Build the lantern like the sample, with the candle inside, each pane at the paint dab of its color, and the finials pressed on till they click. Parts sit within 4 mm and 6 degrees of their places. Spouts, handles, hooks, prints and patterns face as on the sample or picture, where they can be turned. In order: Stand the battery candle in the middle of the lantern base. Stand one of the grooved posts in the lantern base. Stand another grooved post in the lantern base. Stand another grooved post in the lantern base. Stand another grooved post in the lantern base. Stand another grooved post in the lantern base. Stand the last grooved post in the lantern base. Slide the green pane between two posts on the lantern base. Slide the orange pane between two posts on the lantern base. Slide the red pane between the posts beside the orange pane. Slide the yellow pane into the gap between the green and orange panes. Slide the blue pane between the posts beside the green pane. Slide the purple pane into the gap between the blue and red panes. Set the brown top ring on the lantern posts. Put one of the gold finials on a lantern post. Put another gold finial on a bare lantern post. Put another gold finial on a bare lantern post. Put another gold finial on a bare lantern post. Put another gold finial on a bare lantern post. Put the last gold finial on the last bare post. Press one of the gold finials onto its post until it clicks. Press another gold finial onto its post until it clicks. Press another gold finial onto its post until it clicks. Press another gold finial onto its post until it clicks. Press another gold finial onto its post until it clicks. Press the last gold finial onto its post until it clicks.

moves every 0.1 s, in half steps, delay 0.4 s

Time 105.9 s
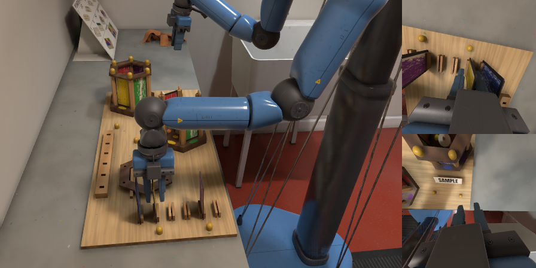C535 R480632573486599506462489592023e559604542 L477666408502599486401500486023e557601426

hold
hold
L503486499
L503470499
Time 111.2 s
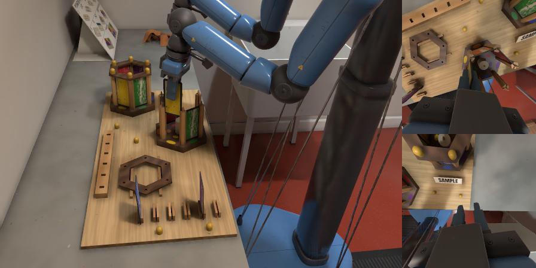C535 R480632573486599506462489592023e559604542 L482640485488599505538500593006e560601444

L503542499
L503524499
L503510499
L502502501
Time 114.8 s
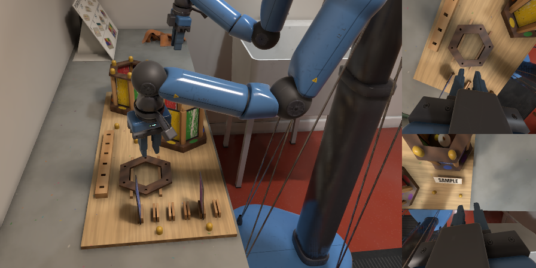C535 R480632573486599506462489592023e559604542 L470647425495598519593497536023e554600426

L498502477501510503500
hold
L503500499
hold
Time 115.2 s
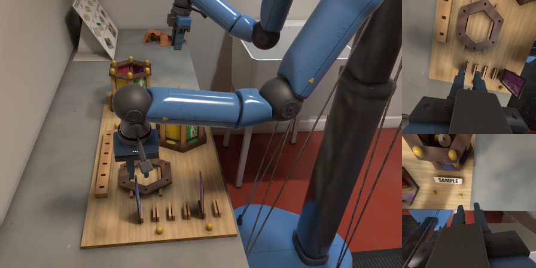C535 R480632573486599506462489592023e559604542 L467649409497597522599500515023e548596419

hold
L502514501
L503532502
L504554501
L504566501
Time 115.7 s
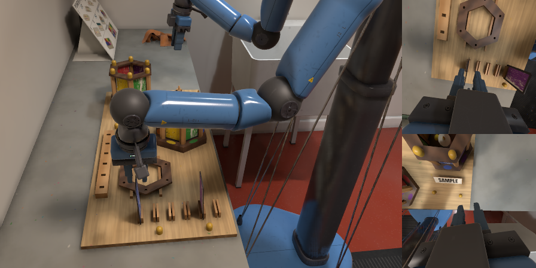C535 R480632573486599506462489592023e559604542 L467649408497597523599500514023e547596418

L503558499499500502500
L503540499499500502477
L503520499
L503506499
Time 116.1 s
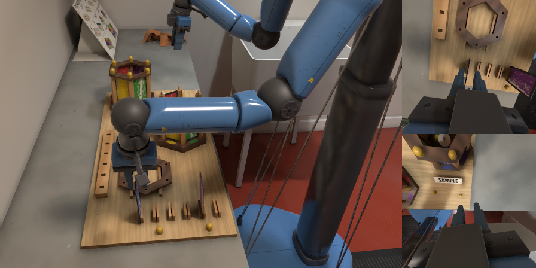C535 R480632573486599506462489592023e559604542 L467658408497597523599500514023e547596418

hold
L503500502
hold
hold
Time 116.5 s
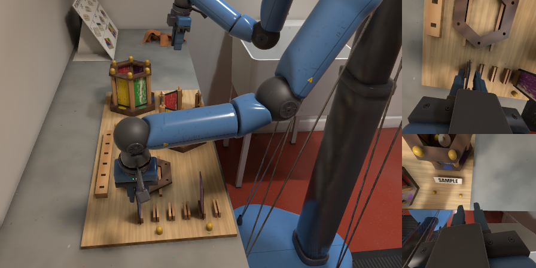C535 R480632573486599506462489592023e559604542 L467665408497597522599500514016e547596418

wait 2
L503486499
L503470499
L504456501
L503442502
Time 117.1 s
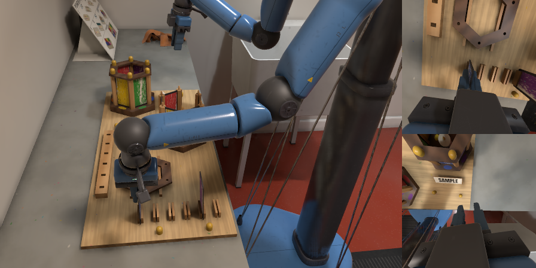C535 R480632573486599506462489592023e559604542 L467665408497597522599500514006e547596418

L505426508
L510414518
L518418538
L525430557
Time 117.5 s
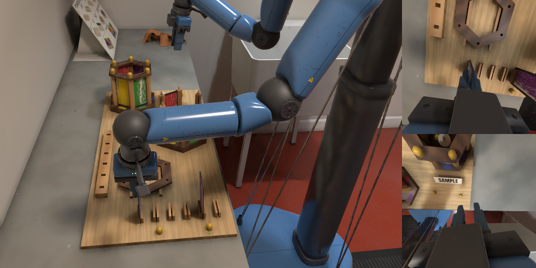C535 R480632573486599506462489592023e559604542 L467658408496597522599500514006e548596419

L533450581500500500500
L540466603
L544472612501500503500
L546474613
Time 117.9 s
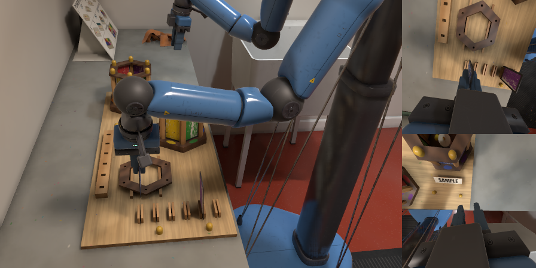C535 R480632573486599506462489592023e559604542 L469640414496597522599501514006e551598421

L546476613502502504500
L544478612504502505500
L543478614504500505500
L543476614505500503500
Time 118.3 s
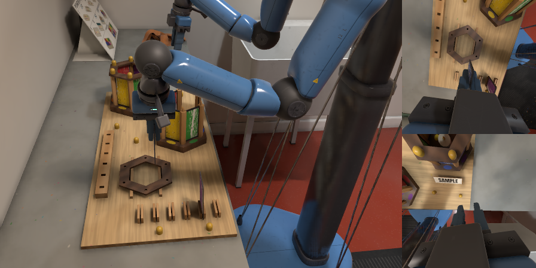C535 R480632573486599506462489592023e559604542 L477632436494598521599502514006e559602429

L543476614
L544478615504500501500
L544476615506500502500
L544476612
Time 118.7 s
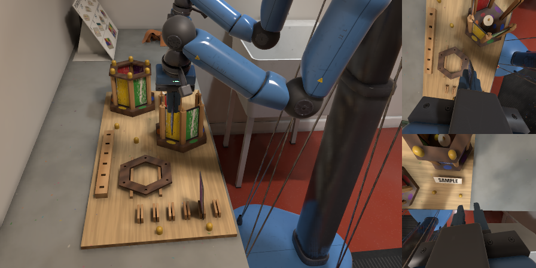C535 R480632573486599506462489592023e559604542 L487626460491597523599506514006e566603434

L540482600503500499500
L535492585502500497500
L526514560499500494500
L518532535495500492500
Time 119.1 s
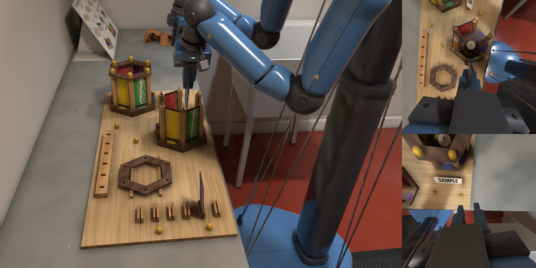C535 R480632573486599506462489592023e559604542 L496621485490596526599507514006e567603440

L511538517495500492500
L505532503494500494500
L503522499
L503514499
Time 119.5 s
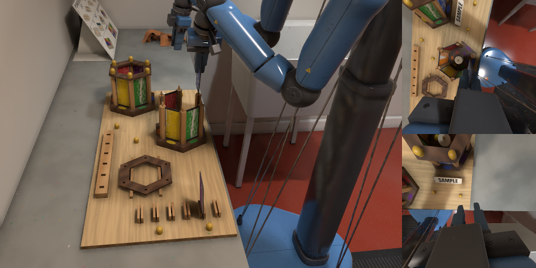C535 R480632573486599506462489592023e559604542 L503621501493597525599504514006e566602445

L504510501
L503506499
L503504499
hold
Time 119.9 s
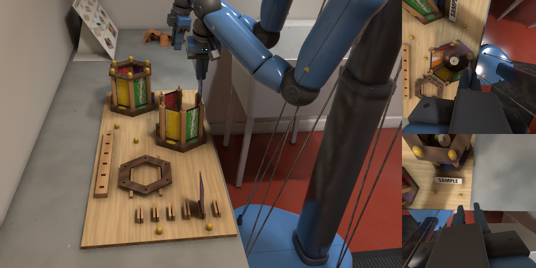C535 R480632573486599506462489592023e559604542 L503627502496597522599500514006e566602445

hold
hold
L503504499501502498500
L503510499
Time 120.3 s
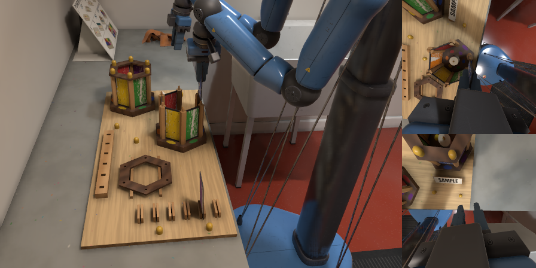C535 R480632573486599506462489592023e559604542 L503628502496597522599500514006e567602445

L503512499500502500500
L503512499
L503508499
hold
hold
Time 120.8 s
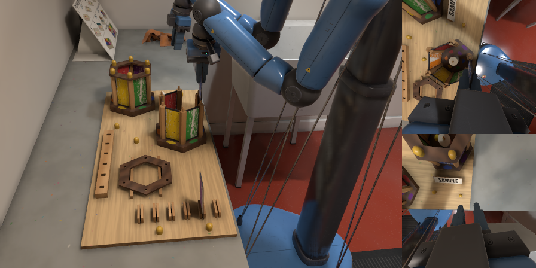C535 R480632573486599506462489592023e559604542 L503630501497597522599500513006e567602444

L503516502
L503534502
L503554499
L503568499
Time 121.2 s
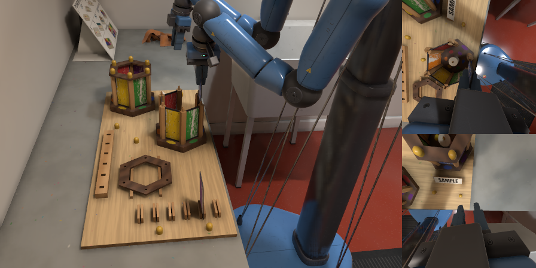C535 R480632573486599506462489592023e559604542 L503631501497597522599500513006e567602444

L503574499500498500500
L503574499
L502568501501498503500
L502558501
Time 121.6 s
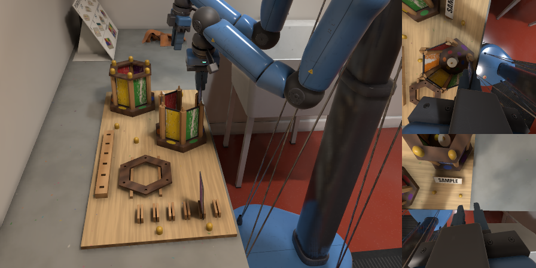C535 R480632573486599506462489592023e559604542 L503640501498597522599500513006e570603442

L503542499
L503526499
L503512499
hold
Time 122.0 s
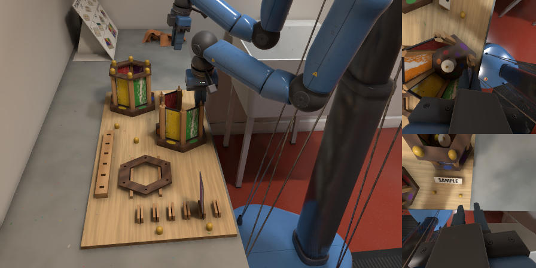C535 R480632573486599506462489592023e559604542 L503655502497597522599500514006e572604441

hold
L503502499500500500517
hold
hold
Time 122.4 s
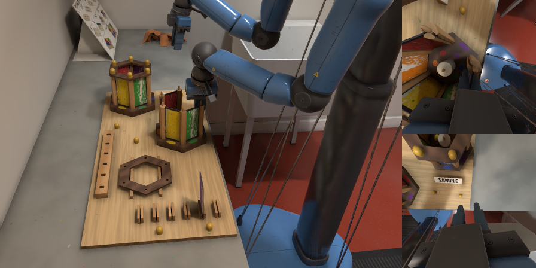C535 R480632573485599506462489592023e559604542 L503660501496597522599500514006e572604441

hold
hold
hold
hold
hold
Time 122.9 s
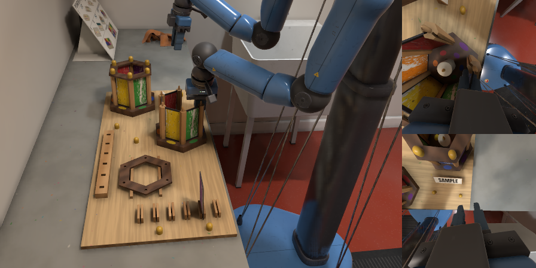C535 R480632573486599506462489592023e559605542 L503660501497597522599500514009e572604441

L502492501
L502480501
L502458501
L504430501
L504418498
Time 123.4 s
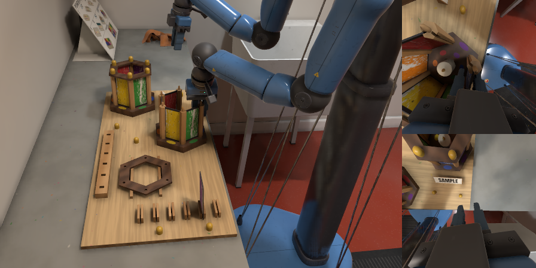C535 R480632573486599506462489592023e559604542 L503660501497597522599500514023e572604441

L504424491498500499500
L502446475
L503472454
L506496428498500499500
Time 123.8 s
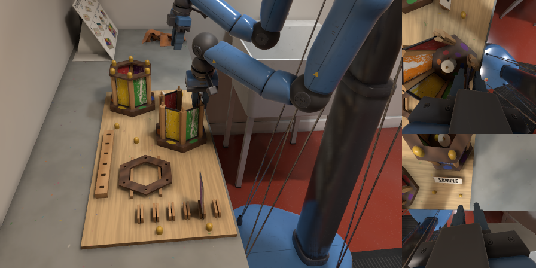C535 R480632573486599506462489592023e559604542 L503648501496597523599501514023e571604441

L507510402496500499500
L507516387
L509518384497500501500
L508518381496500499500
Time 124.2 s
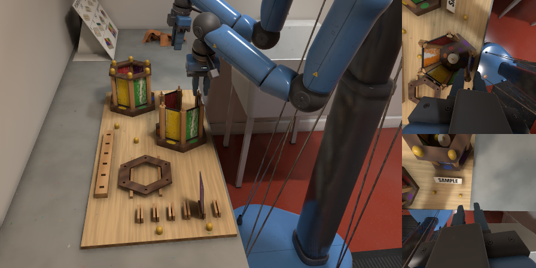C535 R480632573486599506462489592023e559604542 L503638494497598522599500514023e573604438

L508520381
L507520383496500499500
L507520380493500500500
L507518380
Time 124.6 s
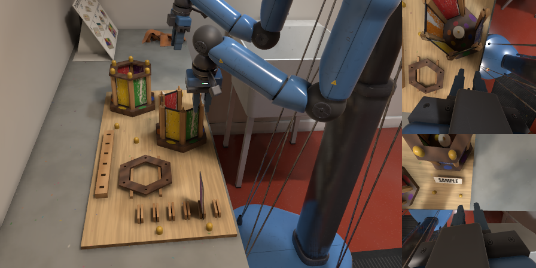C535 R480632573486599506462489592023e559604542 L504641469497598520599500514023e582605431

L507518380496500499500
L506520385496500499500
L505518393496500499500
L505514415494500501500
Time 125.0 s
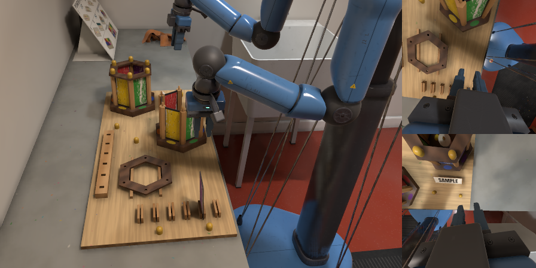C535 R480632573486599506462489592023e559604542 L505645443498598517599500514023e587606430

L504510443
L504506469
L503502488498500499500
hold
